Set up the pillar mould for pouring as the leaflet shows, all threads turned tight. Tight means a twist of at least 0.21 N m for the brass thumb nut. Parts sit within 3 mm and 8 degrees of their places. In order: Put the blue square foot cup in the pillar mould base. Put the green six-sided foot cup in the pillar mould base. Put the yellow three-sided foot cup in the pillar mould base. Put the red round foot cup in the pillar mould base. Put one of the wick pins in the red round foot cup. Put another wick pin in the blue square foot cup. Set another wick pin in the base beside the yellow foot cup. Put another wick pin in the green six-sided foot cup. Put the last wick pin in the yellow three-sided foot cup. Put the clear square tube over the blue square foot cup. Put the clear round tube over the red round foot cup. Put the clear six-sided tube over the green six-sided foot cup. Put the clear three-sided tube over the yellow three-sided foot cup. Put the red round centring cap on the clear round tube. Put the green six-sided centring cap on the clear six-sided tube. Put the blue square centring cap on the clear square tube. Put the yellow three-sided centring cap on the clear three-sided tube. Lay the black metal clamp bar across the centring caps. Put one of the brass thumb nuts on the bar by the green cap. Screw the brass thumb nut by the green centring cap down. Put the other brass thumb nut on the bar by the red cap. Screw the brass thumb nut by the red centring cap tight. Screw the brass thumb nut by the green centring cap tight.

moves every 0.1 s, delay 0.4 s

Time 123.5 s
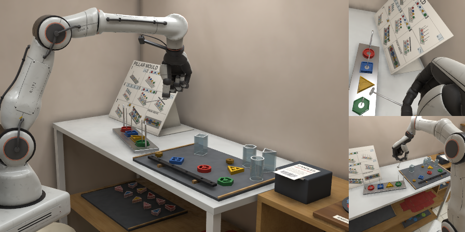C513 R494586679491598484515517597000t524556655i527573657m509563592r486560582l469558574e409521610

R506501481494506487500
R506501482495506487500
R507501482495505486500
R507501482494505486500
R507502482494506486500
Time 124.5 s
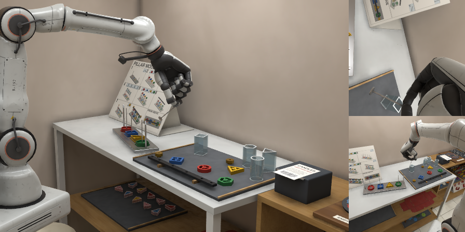C513 R504588657532587461547521586000t524556655i527573657m509563592r486560582l469558574e385515599

R507503482494506487500
R508503482494506487500
R509503482493506486500
R509503481493506486500
R508503482494506486500
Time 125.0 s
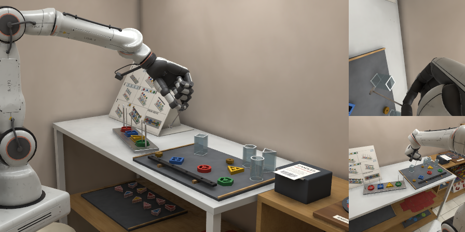C513 R509588646546572449561516578000t524556655i527573657m509563592r486560582l469558574e379514595

R508503482494506486500
R509503482494506487500
R510509481493506487500
R509516482494506487500
R507524486495505489500
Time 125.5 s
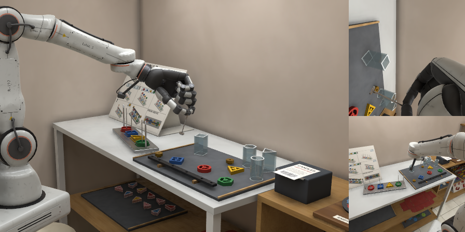C513 R515589636556553436572506569000t524556655i527573657m509563592r486560582l469558574e378514595

R505530491496503493500
R503531496498502496500
R500526498499501498500
R499517499
hold
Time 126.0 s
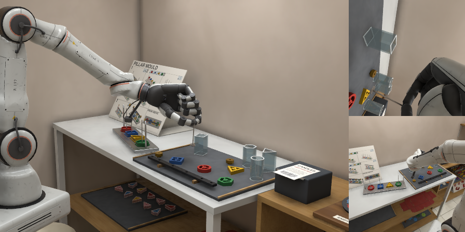C513 R519596627559535427579496561000t524556655i527573657m509563592r486560582l469558574e385515600

hold
R500499499
hold
R500501500499500500500
R499503501497500500500
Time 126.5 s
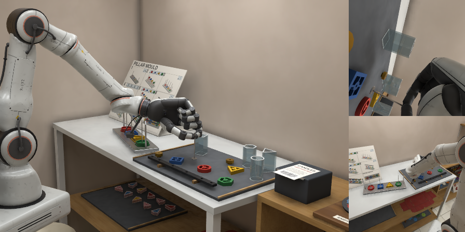C513 R520606627559532426579495561000t524556655i527573657m509563592r486560582l469558574e393516605

R499505501495500500500
R499505501495500500500
R499506501496500500500
R499507500
R500506499
hold
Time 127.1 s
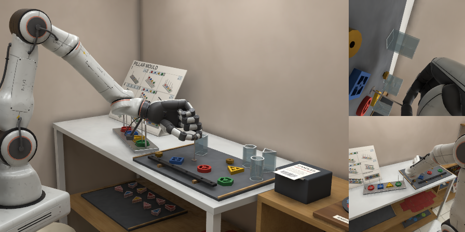C513 R520607627559528424579498561000t524556655i527573657m509563592r486560582l469558574e394517607

hold
R499499500
hold
hold
R500501500
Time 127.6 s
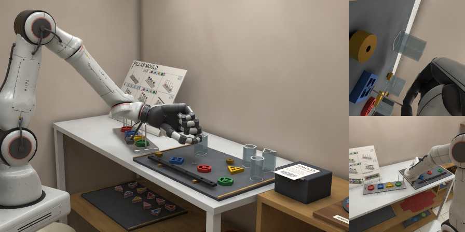C513 R520610627559526423579500561000t524556655i527573657m509563592r486560582l469558574e397517609

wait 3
Rt500502499i500499500
Rt501500500i500499500
Rt500499500i500501500
Rt500498500i500502500
Rt500497500i500503500
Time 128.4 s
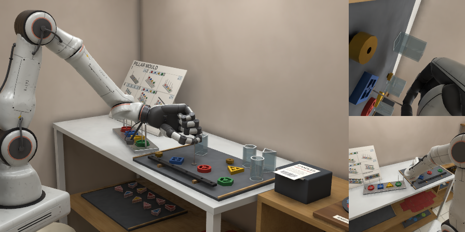C513 R520610627559527423579500561000t524556655i527573657m509563592r486560582l469558574e397517609

Rt500493500i499509500m500498504r500498503l501498503
Rt500489500i498513499m500497506r500496505l501497504
Ri498512500m499499510r500498509l501498508
Rt500496500
Rm500502505r500501505l500500505
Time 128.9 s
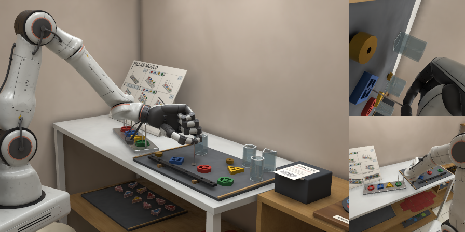C513 R520610627559527424579500561000t524554655i527575657m509563592r486560582l469558574e397517609

Rm500500503r500500503
Rm500501503l500500502
Rr500500502
hold
hold
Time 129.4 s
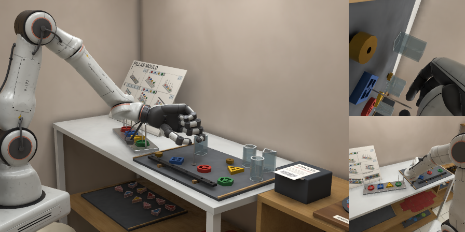C513 R520610627559527424579500561009t524544655i525589657m509561602r486557591l470556583e397517609

R500490499t500496500i500503500m500500501
R500480499
R499473500
R499474500
R500480500501503503500
R501488500502506506500
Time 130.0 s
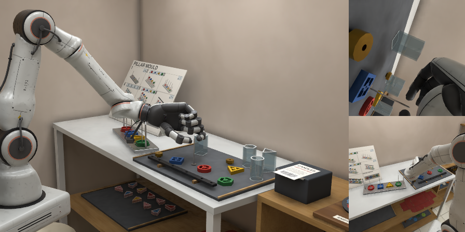C513 R520607627559526423579500561012t524543655i525591657m509562605r486557594l469556585e396517609

R502492501503507507500
R502493501505508508500
R502492500506509509500
R502493500507509510500
R502494500508508510500
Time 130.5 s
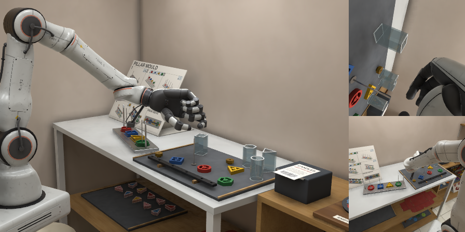C513 R520598627553531421583503556015t524541655i525592657m509562606r486557594l469556585e391516604

R502494500509508510500
R501494499510508510500
R502495499511507510500
R502496499513507510500
R502498498514507509500
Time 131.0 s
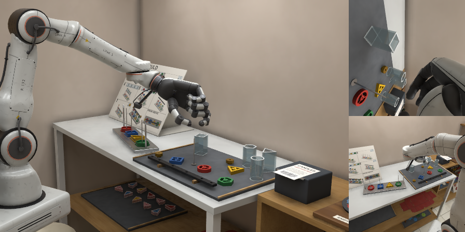C513 R520596627532549419589513544015t524541655i525592657m509562606r486557594l469556585e393516606

R501499498515506508500
R501500498515505507500
R501500497516505505500
R501502497516505504500
R500503496517504503500
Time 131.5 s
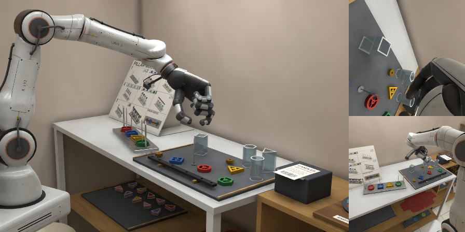C513 R519596628511571430591521536015t524541655i525592657m509562606r486557594l469556585e397517606

R500504497517504501500
R499504496516504500500
R499504496516504499500
R499505496515504498500
R499505497514504497500
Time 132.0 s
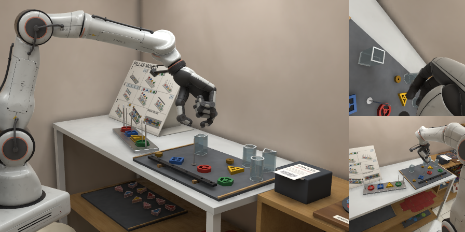C513 R519598628499589454592519534015t524541655i525592657m509562606r486557594l469556585e397517603

R498507498514504496500
R498506497513504496500
R498505497511504496500
R498505498510503496500
R498505498509503496500
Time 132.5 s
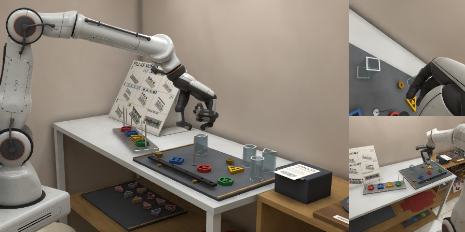C513 R519602628500598481595506531015t524541655i525592657m509562606r486557594l469556585e393516599

R499504498507503496500
R499502499504502497500
hold
hold
hold
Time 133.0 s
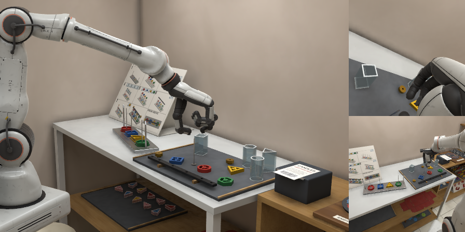C513 R519605628507600500597493525015t524541655i525592657m509562606r486557594l469556585e387515597

R498508501t500507500i500494500
R496518501
R496520501i501494500
R498515500i501494499
R499507500i501494500
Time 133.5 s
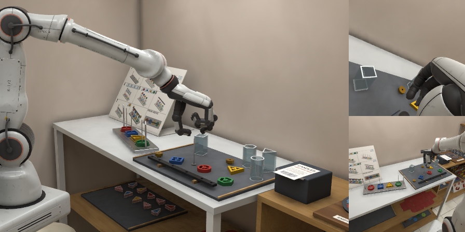C513 R519605628509600502597491524015t524541655i525592657m509562606r486557594l469556585e386515596

Rt500502500i500494500
Rt500503500i500495500
Rt500504500i501494500
Rt500504499i501494499
Rt500504499i501495499
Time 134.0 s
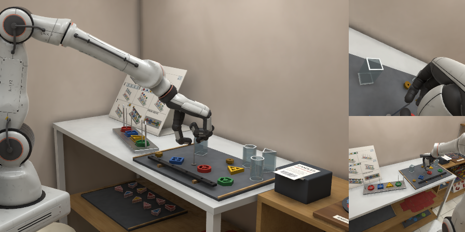C513 R518613628509600502597491524003t525548655i526582657m509562605r486557594l469556585e387515597

Rt500504500
Rt500499500i500499500
R500498500t500501499i500497499m500500498r500500498l501500499
R499488501t500502498i500496498m500499495r500500496l501501496
R497477505500499500500
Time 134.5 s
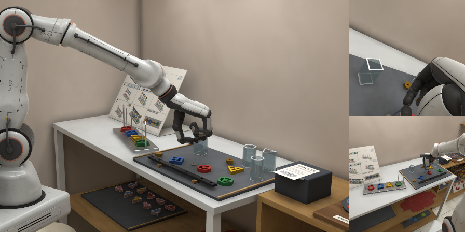C513 R518613628509600502597491524000t524553654i527575657m509562605r486557594l469556585e387515597

R492472518500496500500t501504498i501496498m500500495r499500496l501501496
R487472532500494500500t501504499m500500495r499500496l500501497
R482482541500493501500r500500496l500501497
R479492546500491501500m500500496r500501496l500501497
R475499546500491500500m500501496r500501496l500501497
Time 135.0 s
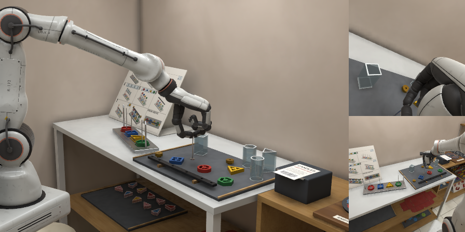C513 R517607630509600502596491525000t524553654i527574656m509561601r486557590l470556581e385515596

R471500544501491500500
R468500543501491501500m500501497r500501497l500501498
R466500542501490501500
R465501539501491501500m500501499r500502498
R463500539501491501500
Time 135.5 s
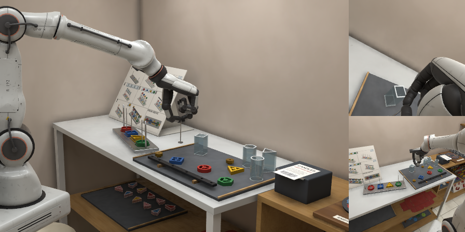C513 R506601653509600502592491539000t524554654i527574657m509562594r486558584l469558576e381514596

R462500537501491501500
R462501536501491501500
R462502535501491501500
R464504533501491501500
R468508530501492501500
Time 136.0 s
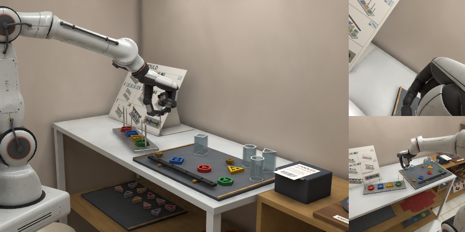C513 R488600675508600503584492554000t524554654i527574657m509563592r486560581l469559574e376514593

R471512527501493501500
R481515517501495501500
R491516507
R497511502
R500504500
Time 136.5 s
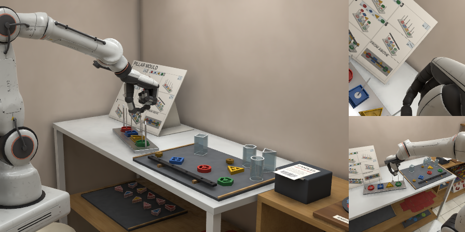C513 R469603694507600504574492567000t524554654i527574657m509563592r486560581l469559574e376514592

R500500499
hold
hold
R499500499501500496500
R497501499502500493500
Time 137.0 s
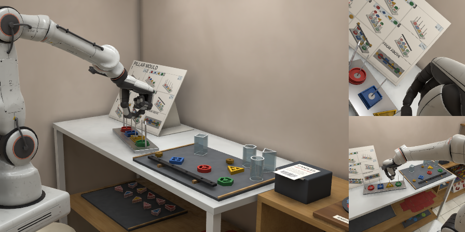C513 R465609697506600505572492569000t524554654i527574657m509563592r486560581l469559574e377514593

R494501499502500491500
R494501499502500491500
R494501499502500491500
R495501499502500492500
R497502500501499495500
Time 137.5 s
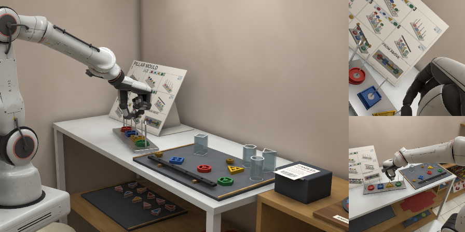C513 R465609697513599507571486568000t524554654i527574657m509563592r486560581l469559574e376515591

R499504500
hold
R499502499
R501501499500501504500
R504500499500501507500
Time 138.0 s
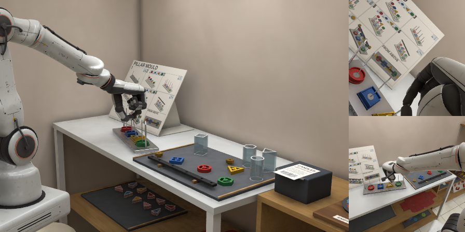C513 R463609697527596510568474568000t524554654i527574657m509563592r486560581l469559574e373515587

R507500500500500508500
R508500499500500509500
R508500499500500508500
R505500500
hold
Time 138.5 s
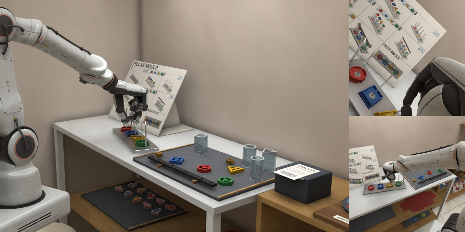C513 R464611697520598509570479568000t524554654i527574657m509563592r486560581l469559574e374515588

R500500500501500500500
hold
R500500499
hold
hold
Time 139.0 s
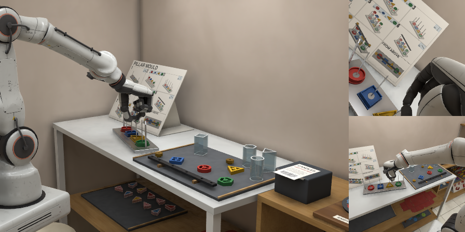C513 R466611697511599509572485568000t524554654i527574657m509563592r486560581l469559574e376514592

hold
hold
R500501499
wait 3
Rt501502499i500499499
R500500500t500501500i500499500
Rt500499500i500501500
Rt500498500i500501500
Rt500497500i500502500
Rt500497500i500503500
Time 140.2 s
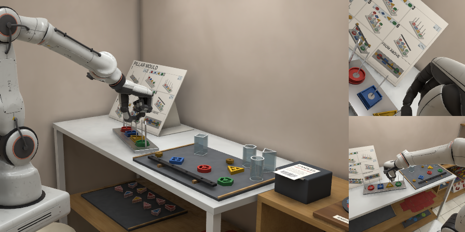C513 R466611697511599510572485568000t524554654i527574656m509563592r486560581l469559574e376514592

Rt500491500i499512500m500498504r500498503l500499502
Rt500493500m500499508r500498506l501497507
Rt500497500i498508500m500500509r500499505
Rm500500508r500499503l500500504
Rm499500506r500500503l500500502
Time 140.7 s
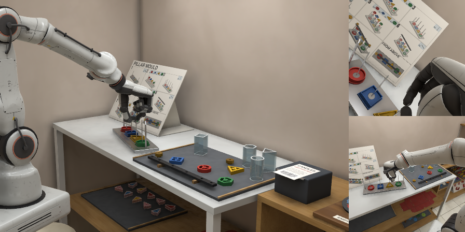C513 R466612697511599510572485568000t524551654i527577657m509563592r486560581l469559574e376514592

Rl500500502
Rr500500503l501499503
R500499499r500500503
R500498499r500500503
R500497499r500500503
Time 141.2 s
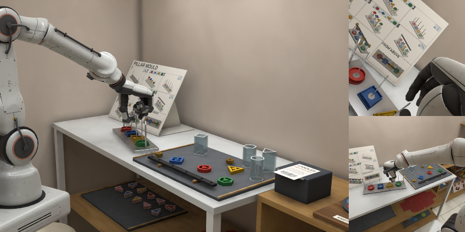C513 R466611697511599510572485568008t524546654i525588657m509561603r486558588l469557581e376514592

R500492500r500499502
R500486500
R500480500
R500476499
R500476499
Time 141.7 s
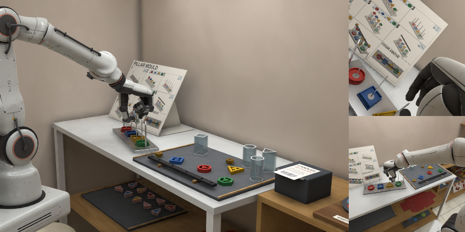C513 R466611697511599510572485568008t524546654i525588657m509561604r486558593l470556584e376514592

R500482499
R500489500
hold
hold
hold
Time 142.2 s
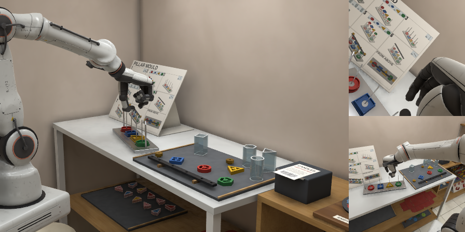C513 R466599697511599510572485568008t524546654i525588657m509561605r486557594l470556584e373515589

Rt500499502i500502503m500500502
Rt500491510i498514513m500499514
Rt500473521i499534521m498518547
Rt501455521i504550517m498558567
Rt500450510i509540506m499575555
Rt497466500i508523498m502567524
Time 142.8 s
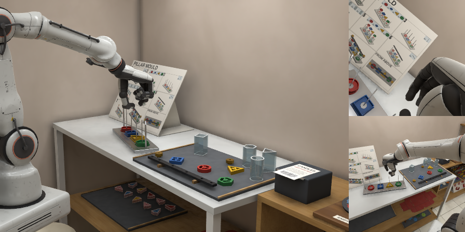C513 R466598697511599510572485568009t524545655i525590659m509561606r486557594l470556584e373515588

Ri506508498m503536503
Rt498495498m502516499
hold
hold
hold
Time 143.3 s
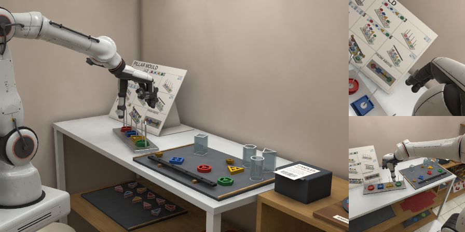C513 R466598697511599510572485568132t523487676i531642679m508639679r486557594l470556584e373515588

hold
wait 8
R504490497499499501500t499511502i500493501m500495500
R511481493499498501500t499517502i500487501m500489500
R524481484499497501500t500517501i500487500m500488500
R536488477499495501500t500512500i500489500m500488500
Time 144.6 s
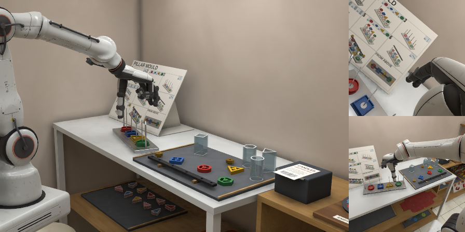C513 R466598697511599510572485568136t522485675i534649677m509649678r486557594l470556584e373515588

R543493474498494501500t500511500i500489500m500488500
R544496472498495501500t500513500i500488500m500488500
R544498472498495501500t500514500i500489500m500488500
R545499471498494501500t500511500i500488500m500488500
R544500472498494501500t500509500i500488500m500488500
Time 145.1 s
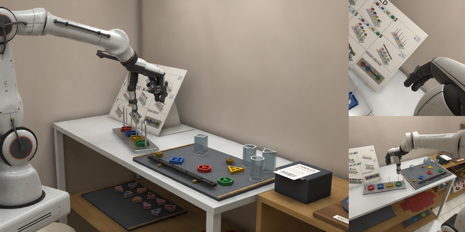C513 R477591690508599509567488573107t521505677i534632678m509634678r486557594l470556584e374515591

R545500472497494501500t500501500i500490500m500488500
R543503473497495501500t500501500i500495500m500495500
R540506475498495501500t500502500i500498500m500496500
R536511476498495501500i500499500
R532516479498496500500t500501500i500498500
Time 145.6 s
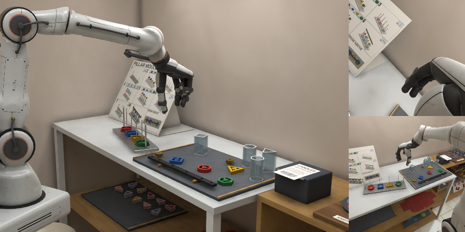C513 R501590674504600506559492581070t521522677i534612678m509614678r486557594l470556584e388515599

R525523484499497500500t500505499i500496499m500496499r499501497l501500498
R517528488499498500500t500501500i501500500m500499500r499500500l500500501
R509526493i500501500r500500501
R503519498500500499500
R499510500m500501500
